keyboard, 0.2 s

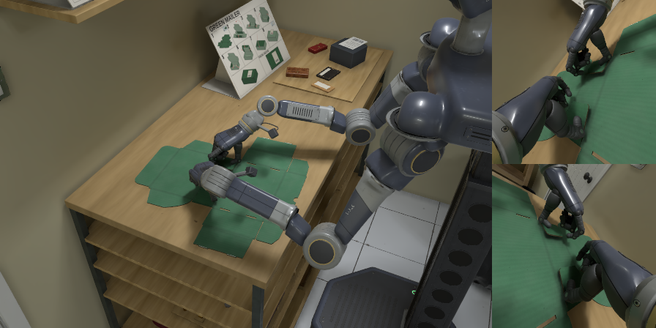R -70 927 1112, -24 96 -13, -84 -27 -46, 29, tips 16 17 107, 16 77 107, 6 44 74, -10 40 66, -21 39 60. L -110 925 1009, -10 96 26, 35 28 -89, 30, tips 16 -16 107, 16 -77 107, 6 -44 74, -10 -40 66, -21 -39 60. Base. Camera 1762, 0 64 77, 100 0 0

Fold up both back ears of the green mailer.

R> d2 f3 w2 i2 l4 L> d1 f3 s2 k4 l2
